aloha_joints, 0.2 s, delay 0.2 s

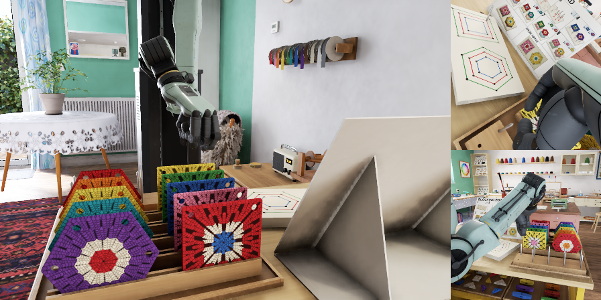R joints 35 -1 122 30 -96 -45, 472 -139 143, 1 0 -100, 94 33 1, 4, tips 22 39 129, 24 74 131, 8 52 90, -13 48 79. Torso joints 701. Camera 1164 -453 304, -85 48 -20, 49 87 2
[0.616, -0.014, 2.127, 0.525, -1.679, -0.780, 0.04, 0.022, 0.039, 0.129, 0.024, 0.074, 0.131, 0.008, 0.052, 0.090, -0.013, 0.048, 0.079, 0.701]

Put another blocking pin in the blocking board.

[0.821, -0.019, 2.055, 0.594, -1.717, -0.984, 0.04, 0.022, 0.039, 0.129, 0.024, 0.074, 0.131, 0.008, 0.052, 0.089, -0.013, 0.049, 0.079, 0.701]
